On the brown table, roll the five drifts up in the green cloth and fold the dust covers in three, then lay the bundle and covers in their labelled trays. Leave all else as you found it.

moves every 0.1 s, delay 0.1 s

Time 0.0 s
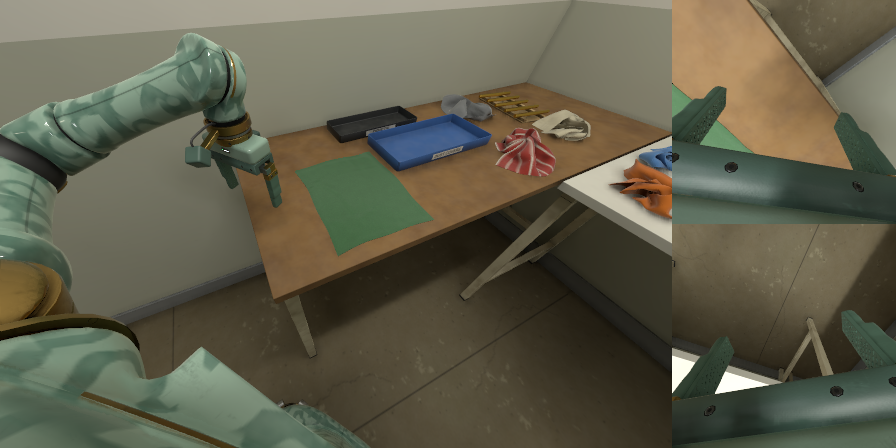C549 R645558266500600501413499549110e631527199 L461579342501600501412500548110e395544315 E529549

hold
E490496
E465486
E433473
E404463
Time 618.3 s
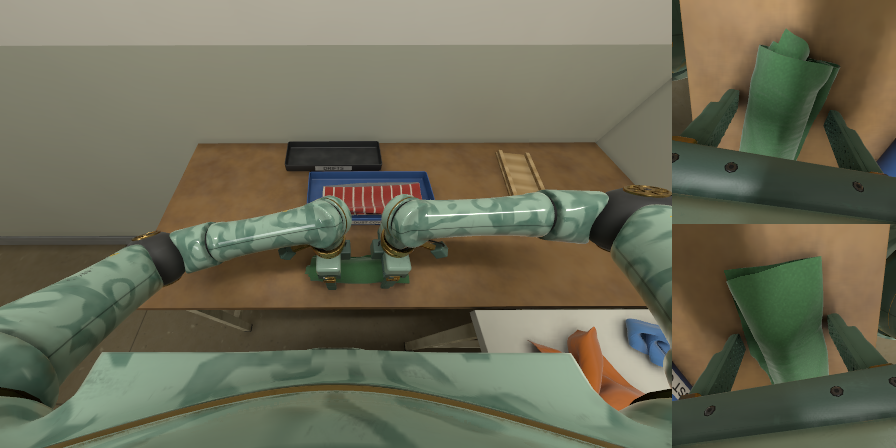C558 R532634304495600500500500400084e604564294 L502634304505600500500500600087e427588290 E500558

L500500499
hold
hold
R500499500500500500493 L500499499500500500490
hold
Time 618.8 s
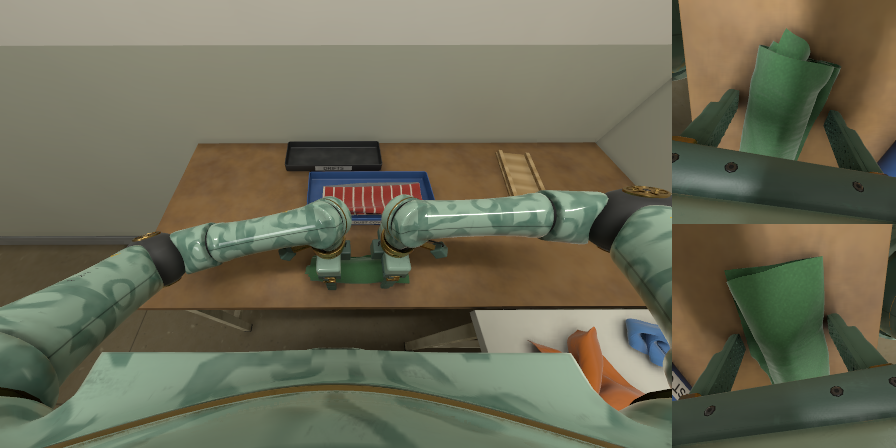C558 R532634304495600500500500400084e604564294 L502634304506600500500500600087e427588290 E500558

L500500500
R500500499
hold
hold
hold
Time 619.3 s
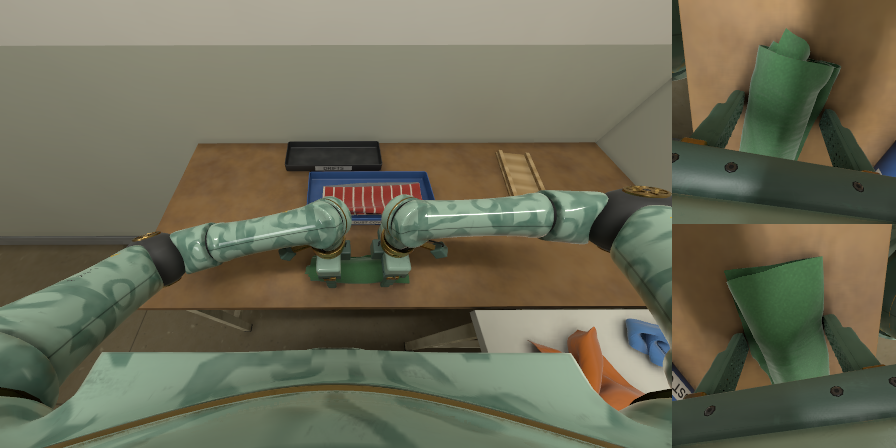C558 R532634304495600500500500400077e604564294 L502634304506600500500500600077e427588290 E500558

hold
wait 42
R500500500500500500490 L500499500500500500491
hold
hold
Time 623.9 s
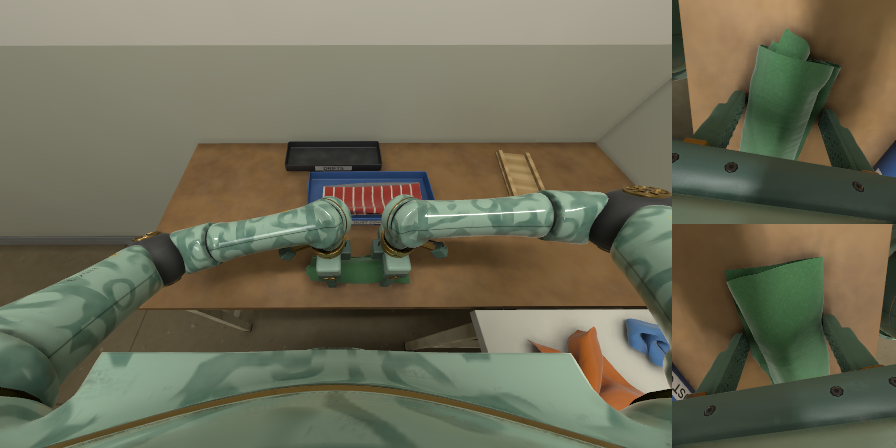C558 R532634304495600500500500400067e604564294 L502634304506600500500500600068e427588290 E500558

hold
R500499500500500500493 L500500499500500500493
hold
L500500500500500500497
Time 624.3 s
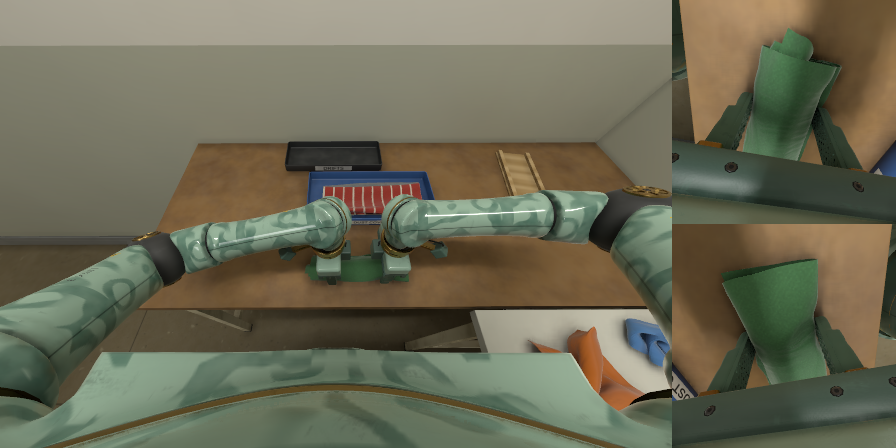C558 R532634304495600499500499400060e604564294 L502634304506600500500500600061e427588290 E500558

hold
hold
R500500499501500500492 L499500500500500500495
hold
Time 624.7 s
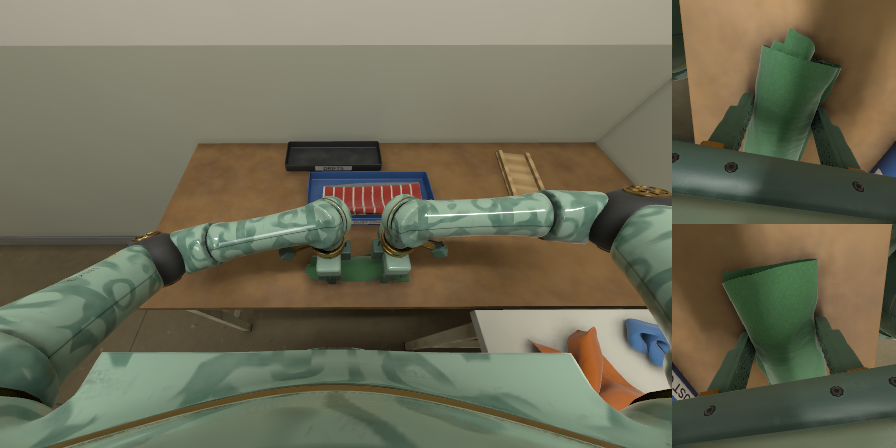C558 R532634304495600500500500400052e604564294 L502634304506600500500500600053e427588290 E500558

L500500500500500500497
hold
hold
R500499500499500500494 L500500499500500500495
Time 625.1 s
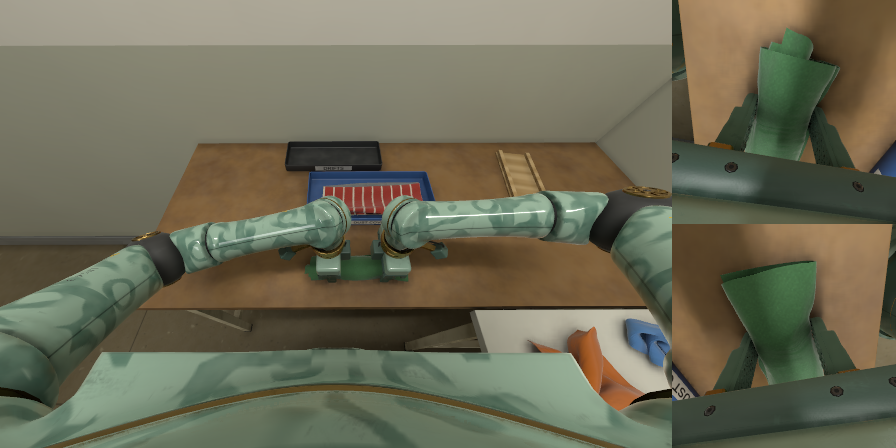C558 R532634304495600500500500400053e604565293 L501634304506600500500500600051e427588290 E500558

hold
R500500500500500500497
hold
R500500500501500500495 L500500499500500500493
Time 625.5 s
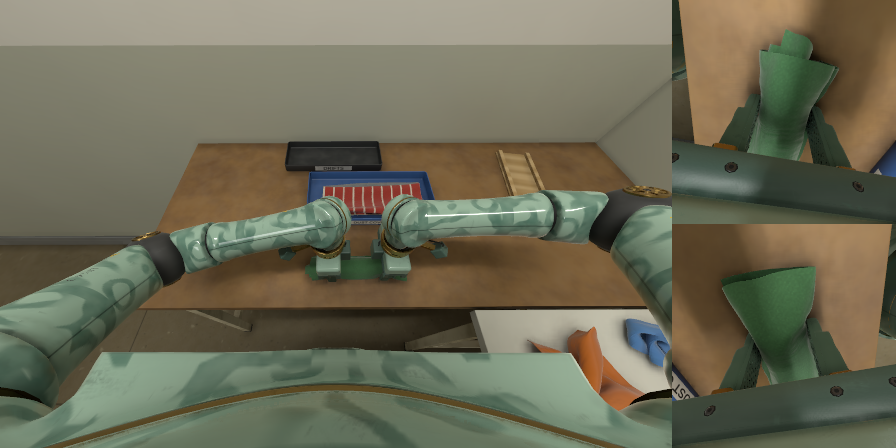C558 R532634304495600499500499400045e604564294 L501634304506600500500500600047e427588290 E500558

hold
R500500499500500500497 L500500500
R500499500500500500493 L500500500500500500490
hold
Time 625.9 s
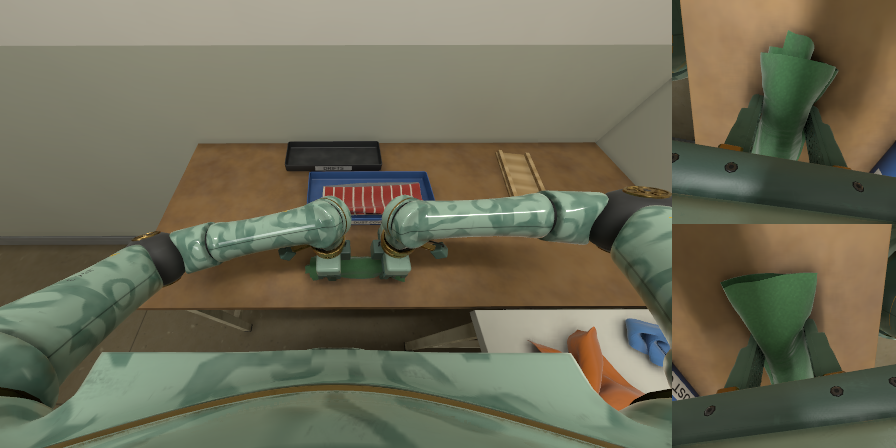C558 R532634304495600500500500400034e604564294 L502634304506600500500500600034e427588290 E500558

R500500500
hold
R500500500500500500490 L500501500500501500493
hold
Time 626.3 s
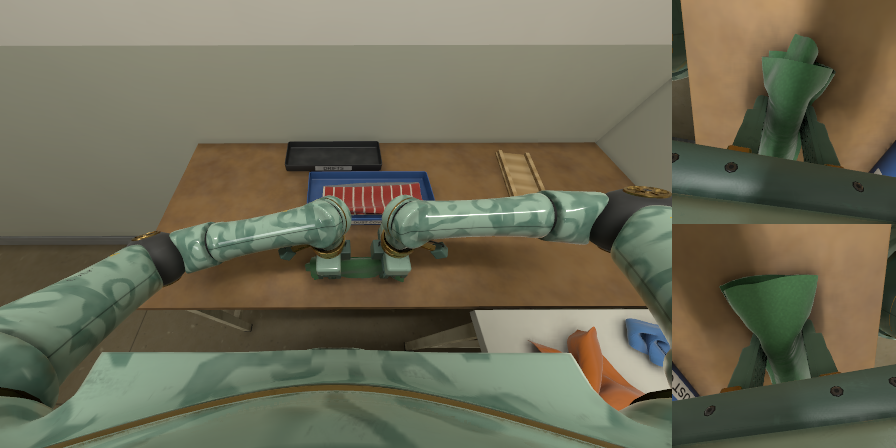C558 R532634304495600500500500400028e604564294 L502634304506600500500500600029e427588290 E500558

hold
hold
R500500500500500500490 L500501500500500500490
R500500500500500500490 L500501500500500500490
R500500500500500500490 L500501500500500500490
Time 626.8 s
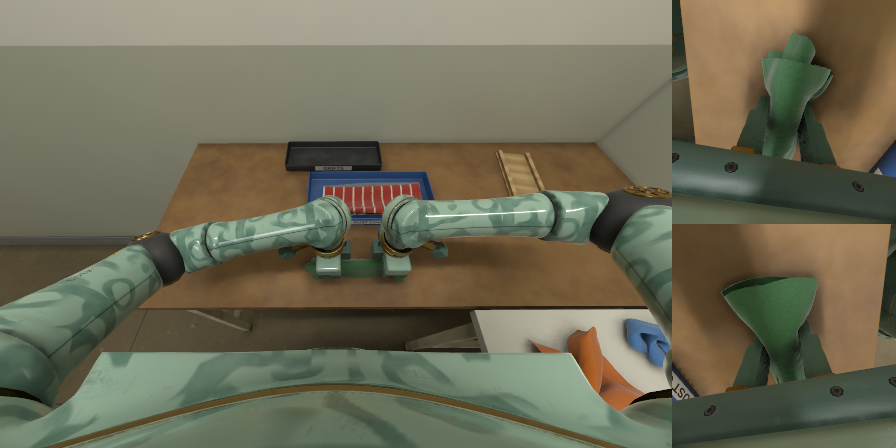C558 R532634304495600500500500400028e604564294 L502634304506600500500500600028e427588290 E500558

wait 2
R500499500 L500499500
R500497500 L500498500
R500494500501500500500 L500495500
R500491500 L499491500501501501500
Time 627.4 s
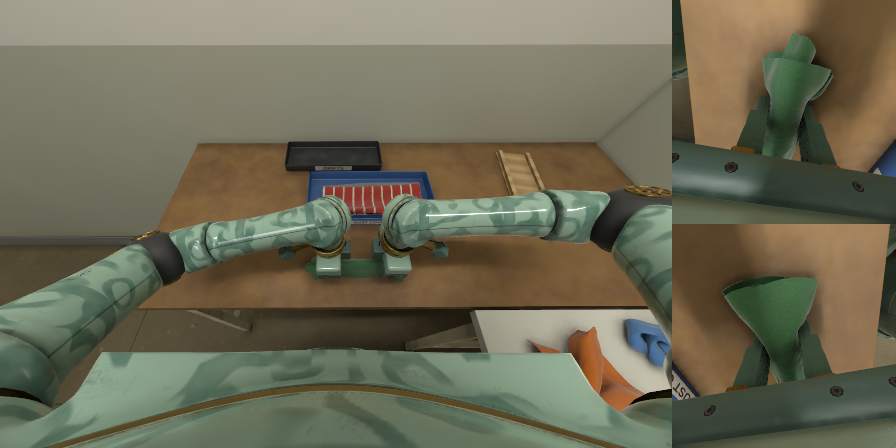C558 R532633304495600499500499400028e604564293 L502634304506600500499500600028e427588290 E500558

R500488501 L499488500
R500486501 L499487500
R499485501 L499486500
R499485502 L499485501
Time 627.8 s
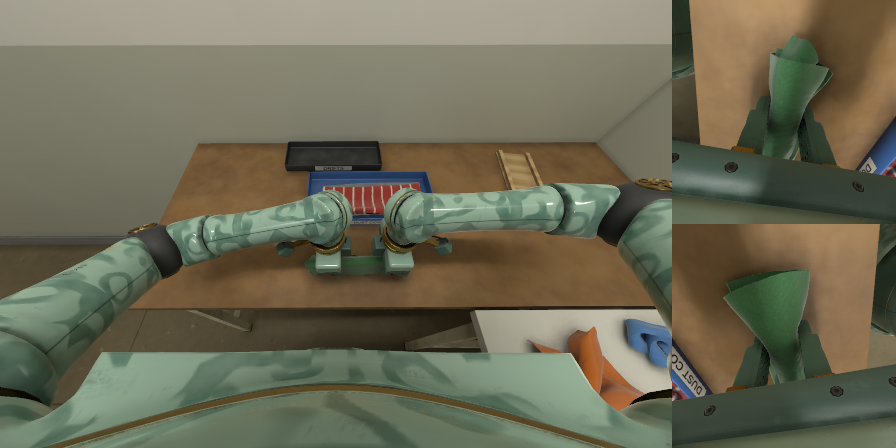C558 R531629304494600500500500400028e605562294 L501629304505600501500499600028e427585292 E500558

R499480504 L498481503
R498475505 L498476505
R497473506 L497472506e499483512
R496474508 L496472507
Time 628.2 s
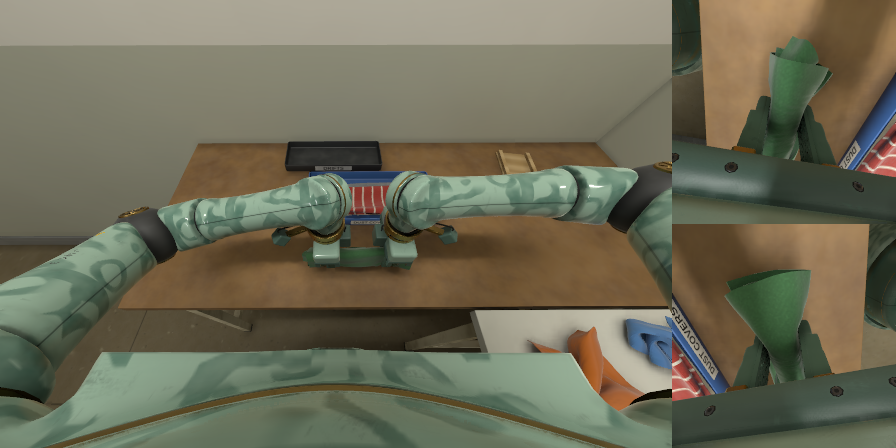C558 R531620306494600500500500400028e605556296 L501621306505600500500500600028e426580296 E500558

R495473511 L496474510
R494475515501501500500 L495475514
R493478519502501500500 L493478519501501500500
R491481523502500500500 L492482522502501500500
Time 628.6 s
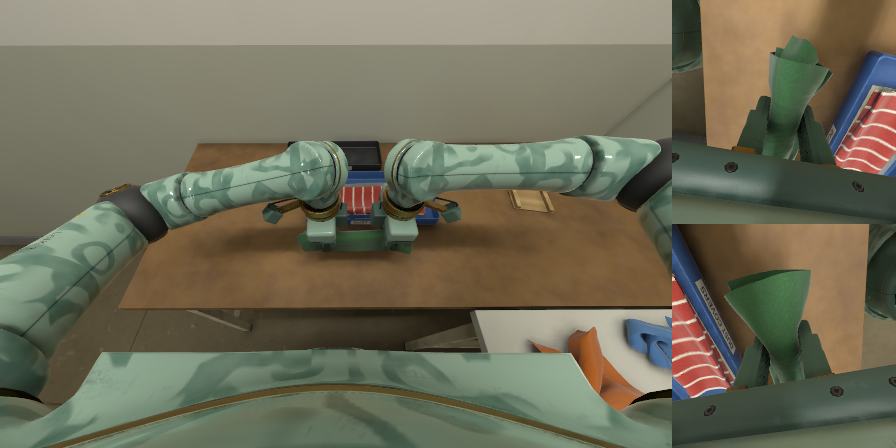C558 R528609311494600501500501400027e603549299 L498610311505600501500499600028e425571301 E500558

R491485522502500500500 L492485521
R492489519502500500500 L493488519501500500500
R495492514 L496492513502501500500e499499500
R497495508 L498495507
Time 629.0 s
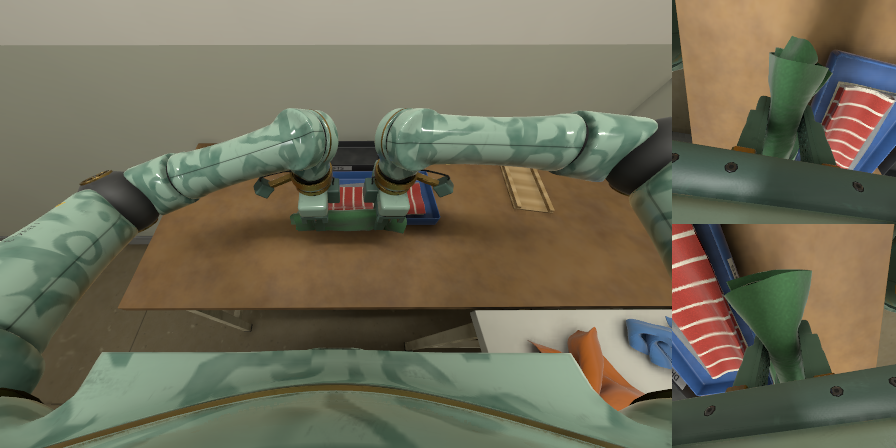C558 R525604321495600503500503400027e599545302 L495604321505600503500497600028e423566303 E500558

R499497503501500500500 L499497502
hold
hold
hold
hold
